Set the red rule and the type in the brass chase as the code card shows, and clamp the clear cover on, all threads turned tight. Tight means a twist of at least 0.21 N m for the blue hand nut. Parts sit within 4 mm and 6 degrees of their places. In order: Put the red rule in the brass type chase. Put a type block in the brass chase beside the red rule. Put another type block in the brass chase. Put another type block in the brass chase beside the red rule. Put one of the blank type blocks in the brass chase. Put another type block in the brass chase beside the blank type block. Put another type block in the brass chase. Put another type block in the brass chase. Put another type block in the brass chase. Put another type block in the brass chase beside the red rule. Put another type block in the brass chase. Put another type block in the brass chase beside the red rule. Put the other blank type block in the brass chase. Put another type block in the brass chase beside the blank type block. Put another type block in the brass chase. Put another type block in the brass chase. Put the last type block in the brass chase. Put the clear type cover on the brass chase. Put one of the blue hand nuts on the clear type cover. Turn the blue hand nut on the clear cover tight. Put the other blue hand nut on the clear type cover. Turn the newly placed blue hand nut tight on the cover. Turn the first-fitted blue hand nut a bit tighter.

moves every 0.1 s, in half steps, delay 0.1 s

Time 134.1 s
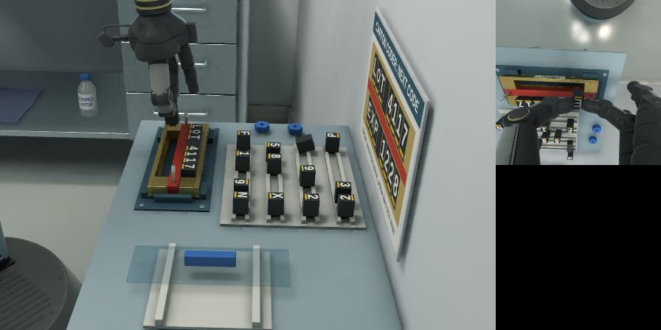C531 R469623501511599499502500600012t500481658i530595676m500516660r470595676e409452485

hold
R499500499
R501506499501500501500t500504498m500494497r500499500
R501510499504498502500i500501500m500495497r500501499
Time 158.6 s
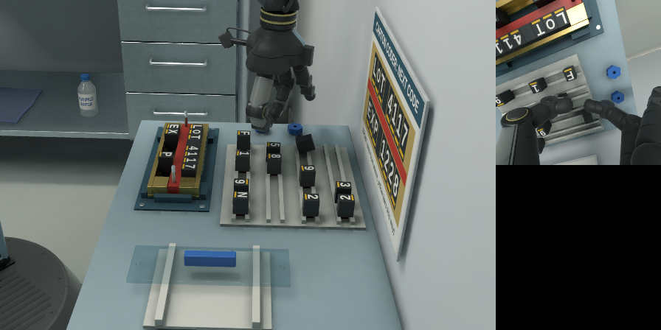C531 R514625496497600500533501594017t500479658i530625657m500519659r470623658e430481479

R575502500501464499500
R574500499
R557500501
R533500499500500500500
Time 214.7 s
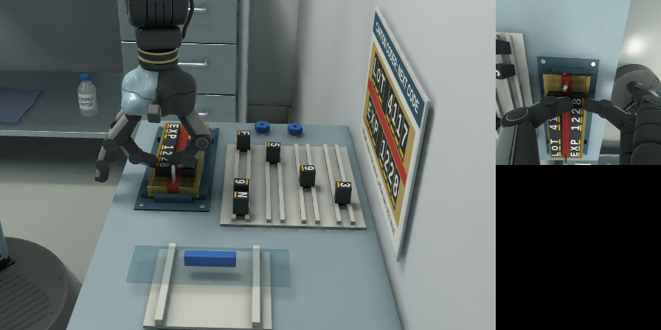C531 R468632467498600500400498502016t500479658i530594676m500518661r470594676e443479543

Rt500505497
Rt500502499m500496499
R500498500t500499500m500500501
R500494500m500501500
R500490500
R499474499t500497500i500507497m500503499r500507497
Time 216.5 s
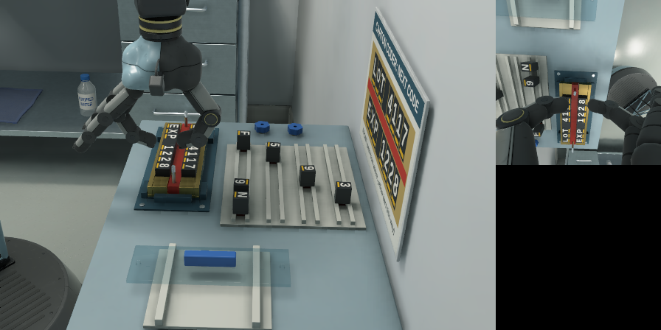C531 R472617458500600500400500502030t500472658i530624658m500525660r470624657e440473540

Rt500451520i500475517m500550519r500475517
Rt500445512i500472517m500555511r500471517
R500500500t500457502i500479511m500539501r500479511
Rt500477497i500488505
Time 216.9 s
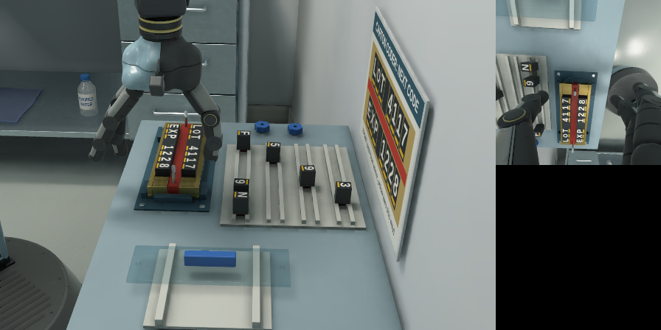C531 R472617458500600500400500502133t500423680i530599675m500579681r470598675e440473540

Rt500490497m500506498
hold
R500498500t500500499i500498500m500499500r500497500
R500490497500502500500t500504499i500495500m500495500r500494500
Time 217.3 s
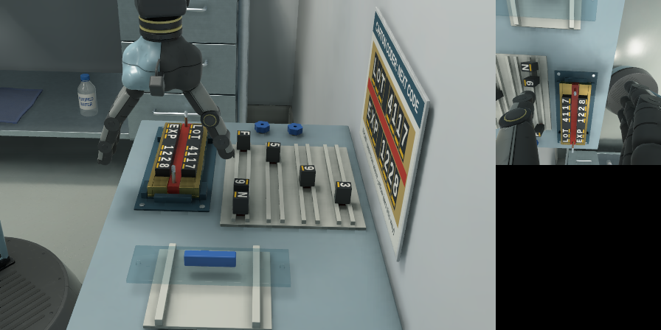C531 R472617458500600500400500502152t500408676i530590678m500590678r470591678e440473540

R503482492500508500500t500508500i500492500m500491500r500492500
R507482482501518499500t500510500i500490500m500490500r500490500
R512486469503528500500t500511500i500490500m500489500r500490500
R514492462501534501500t500509500i500489500m500489500r500489500
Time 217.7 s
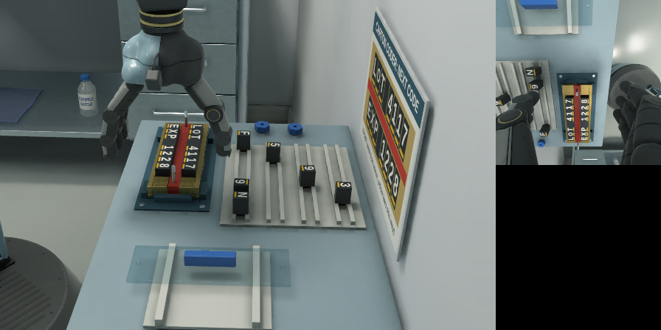C531 R473614455500600500401500511139t500417677i530580678m500579678r470580678e440473540

R515496461501536501500t500507500i500489500m500489500r500489500
R515500464500536500500t500506500i500489500m500489500r500489500
R515500464501536499500t500506499i500489500m500489500r500489500
R513500465501534501500t500507499i500489500m500489500r500489500
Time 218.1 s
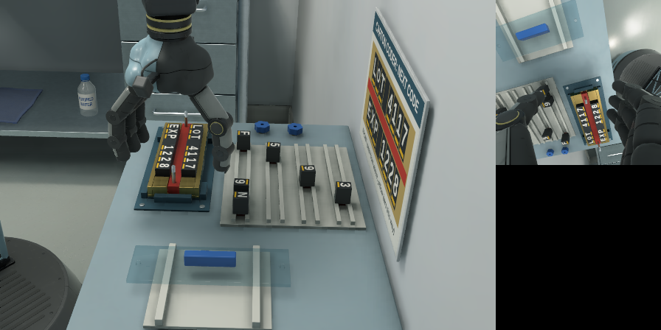C531 R477614447500600501407499536117t500426677i530567678m500566678r470567678e443479536

R514498462501534501500t500508499i500489500m500489500r500488500
R514500462501534501500t500509500i500488500m500489500r500488500
R515500464500534500500t500509500i500488500m500489500r500488500
R514500462500536500500t500510500i500488500m500489500r500489500
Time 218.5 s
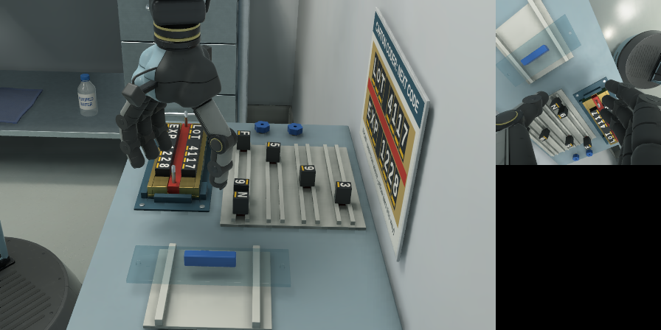C531 R479613440499600503419497559096t500434676i530554678m500553678r470553678e446485532

R515500464500536500500t500510500i500489500m500488500r500488500
R515500464501534501500t500511500i500488500m500488500r500488500
R515502464501534501500t500510500i500488500m500488500r500488500
R514500462501534501500t500510500i500488500m500488500r500488500
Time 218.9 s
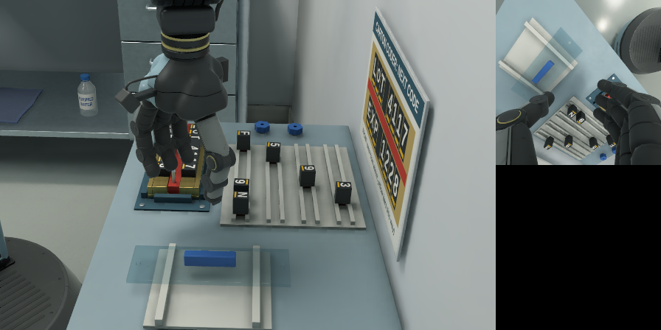C531 R483613432498600504437496578071t500445676i530540678m500540678r470540678e449491527

R512500463500534500500t500511500i500488500m500488500r500488500
R514500462500536500500t500512500i500489500m500489500r500489500
R515502464501536501500t500512500i500494500m500494500r500495500
R515502464501534501500t500512500i500495500m500496500r500496500
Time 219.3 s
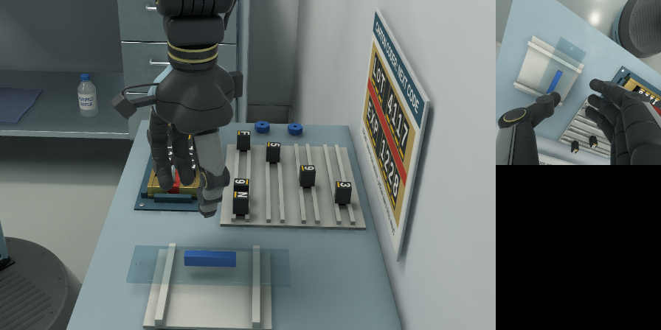C531 R486614424498600505459495591046t500457676i530527678m500526679r470526678e451497521

R514502462501534501500t500512500
R513504465501534501500t500513500
R515510464500534503500t500507498i500496499m500496499r500495499
R513520468499532501500t500501500i500500499m500500499r500499500
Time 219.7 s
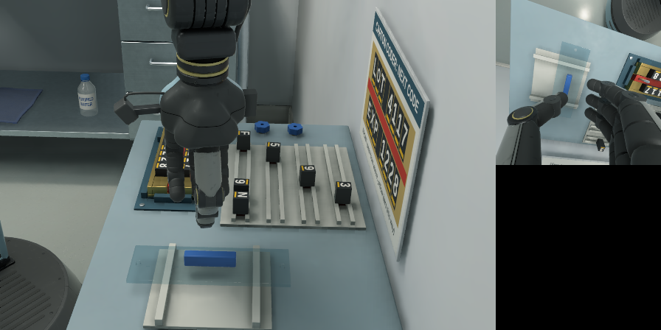C531 R489614417498600507484493598030t500470676i530523678m500524678r470524678e452503514

R511524471500528500500t500502500
R506530480500518500500t500505499i500499500m500498500r500499500
R503534489500510500500t500514496i500494499m500494499r500494498
R501532499t500502500i500501501m500501501r500501500
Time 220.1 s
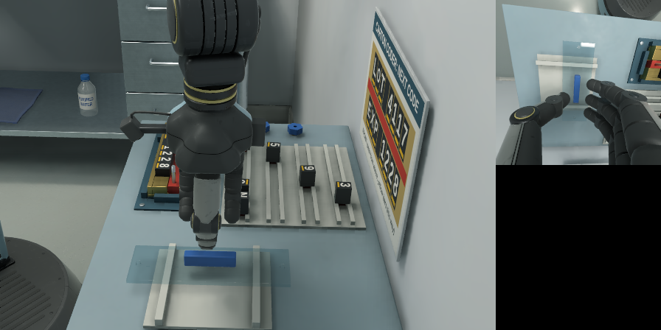C531 R491620411498600507501493600025t500474675i530522678m500522678r470522678e453510508

R501522501
R500512500i500504501m500504501
hold
hold
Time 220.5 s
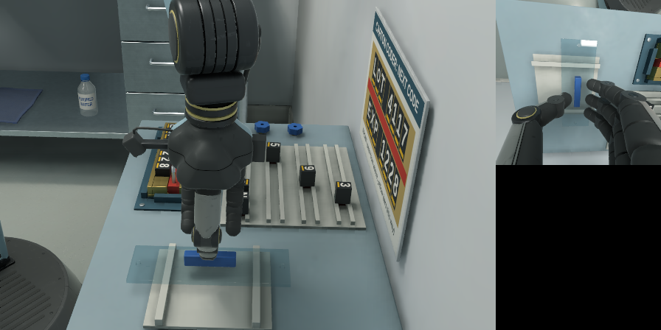C531 R491624411498600507502493600024t500476675i530523678m500523678r470523678e454513507

hold
R500516500501500499500
R500534500502500496500
R500538500
R500528500
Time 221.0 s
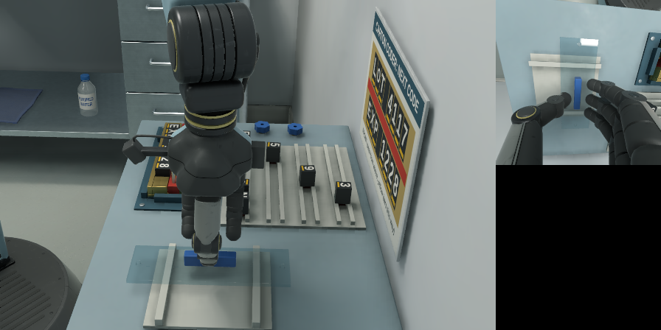C531 R491628411499600507502493600025t500475676i530523678m500523678r470523678e454515506

R500514500
hold
hold
hold
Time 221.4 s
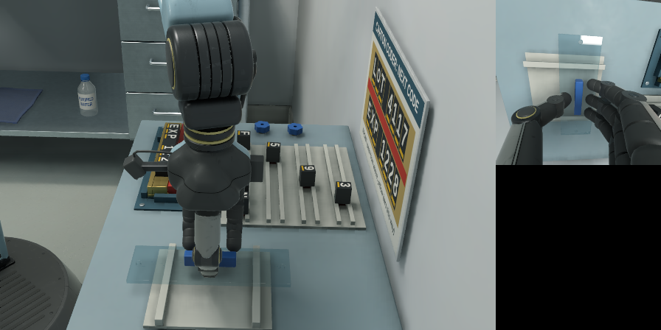C531 R491631411500600507502493600025t500475676i530523678m500523678r470523678e454517505

R500502500t500503500i500496500m500496500r500497500
Rt500504500i500495500m500494500r500495500
Ri500495500
Rt500504501i500495500m500494500r500495500
Rt500504501i500495500m500494500r500495500
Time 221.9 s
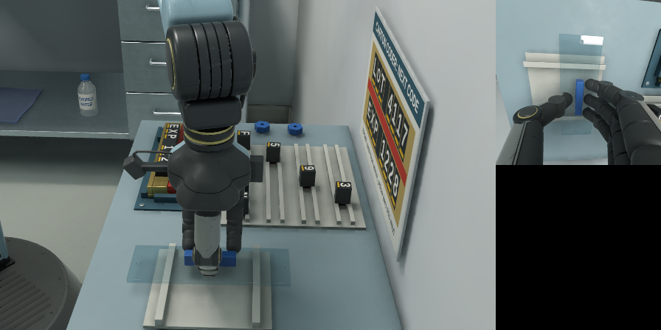C531 R491631411500600507502493600018t500478675i530519678m500519678r470519678e454517505

Rt500504500i500495500m500499499r500495500
R500500500t500505500i500499500m500500499r500500499
R500498500t500503499i500498499m500497499r500499499
R499486499t500506497i500496498m500494498r500497498
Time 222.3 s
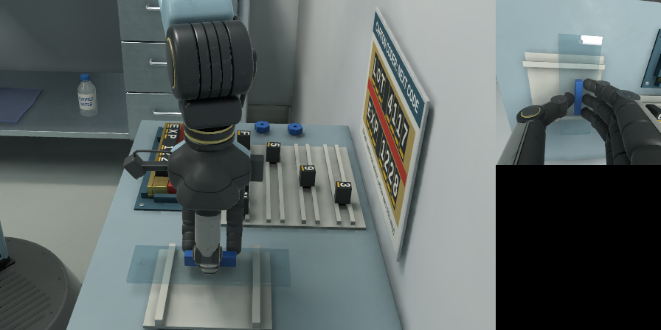C531 R491631411500600507502493600012t500481676i530516679m500517678r470516678e454517506

R500470500t500510495i500493497m500492498r500493498
R498446504501498499500
R497430514500492500500t500510496e495460524
R489438546500472500500e497450552
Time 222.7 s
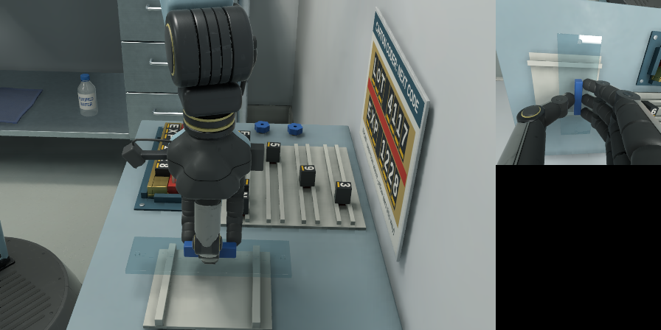C531 R491626411500600508501492600009t500482675i530515678m500515678r470515678e454513506

R483460580499450499500
R478482601497438500500
R475494607499434501500
R475498610499434501500
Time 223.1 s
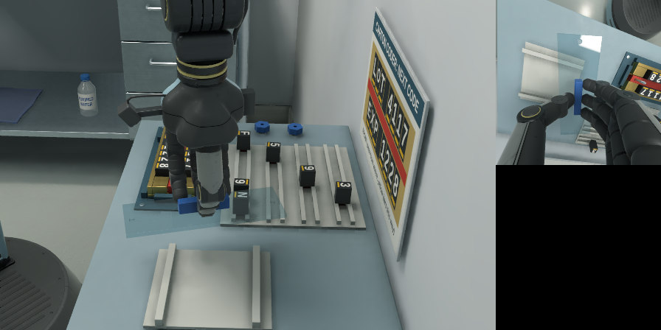C531 R488616425499600506471494596009t500482675i530515678m500515678r470515678e453501521

R474498608499434501500
R475498610499434501500
R475500607500434503500
R477500606500434503500
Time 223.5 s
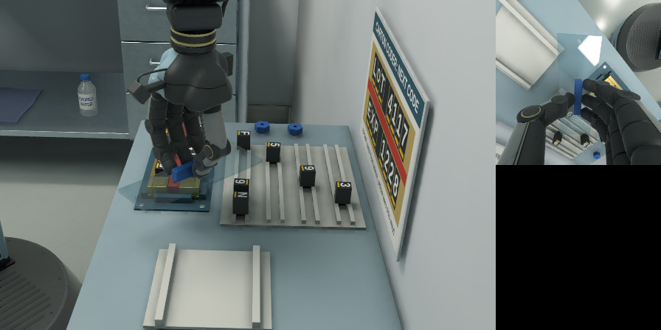C531 R483616448497600503430496571009t500482675i530515678m500515678r470515678e449489539

R477500606501436504500
R477498597501440504500
R480498586501446504500
R483498572501456501500
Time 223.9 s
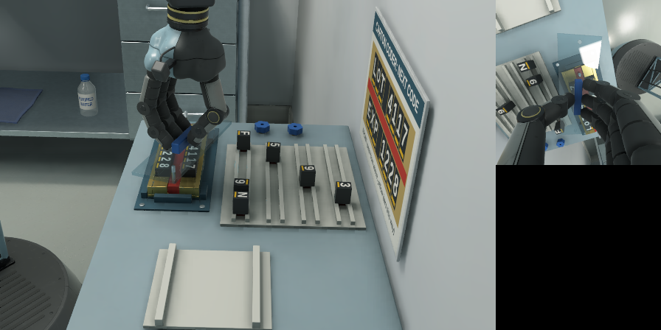C531 R478617470494600501405494532009t500482675i530515678m500515678r470515678e442479553

R486502561501464501500
R491506542501474501500
R494508525500484503500
R498506513
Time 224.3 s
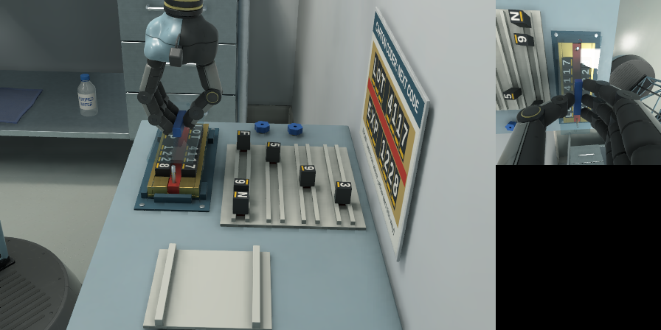C531 R474617483493600500400493505009t500482675i530515678m500515678r470515678e437473560

R498502504501498501500m500493497
hold
hold
hold
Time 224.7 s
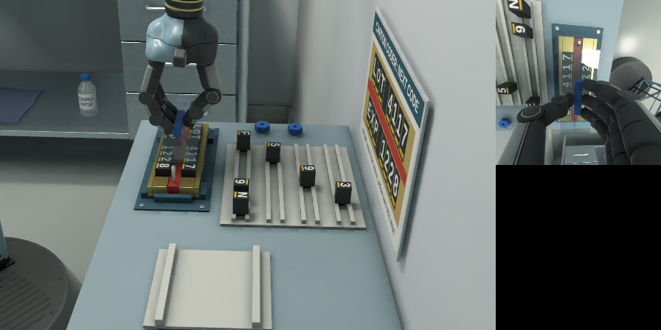C531 R474618484492600500400492501009t500482675i530515678m500515678r470515678e436474561

R500504500501502501500
R501508499
R502510496
R501506499
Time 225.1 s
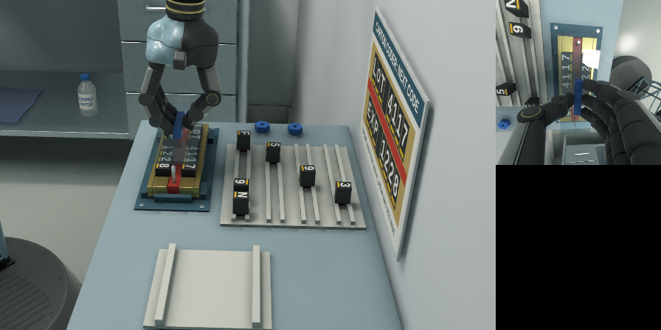C531 R474619484491600501400491502009t500482675i530515678m500515678r470515678e437475560

R500504500
R500504500
R499506499
R499506499
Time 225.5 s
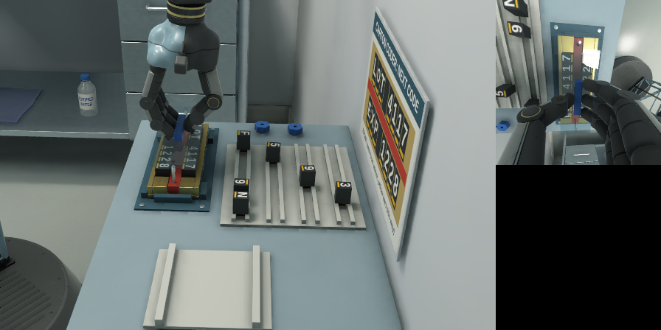C531 R474620484491600501400491502009t500482675i530515678m500515678r470515678e438475560

R500508500
R500510500
R500512500
R500510500
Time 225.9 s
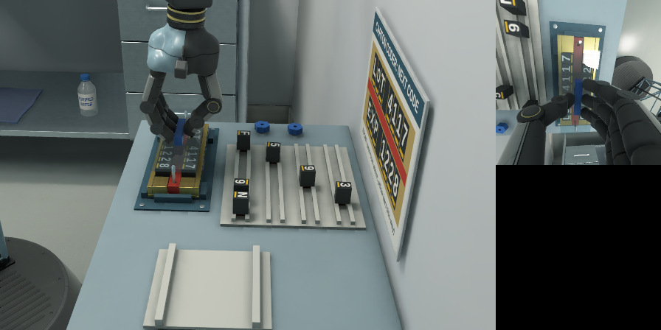C531 R474622484491600501400491502009t500482675i530515678m500515678r470515678e439477559

R500510500
R499508499e506512503
R499508499e504510502
hold
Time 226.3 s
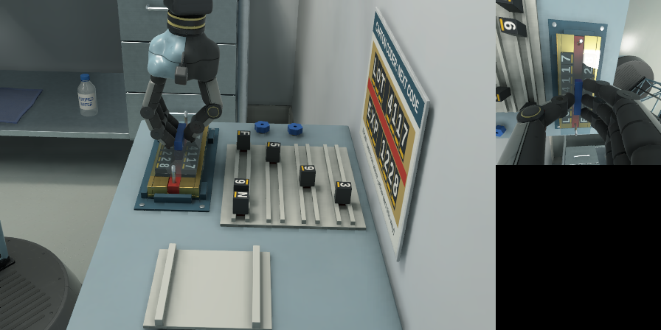C531 R474625484491600501400491502009t500482675i530515678m500515678r470515678e440478559

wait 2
R500500500
Rt500506498i500498499m500496498r500497499
Rt500501500i500499500m500499500r500499500
R500498500t500499500i500501500m500501500r500501500
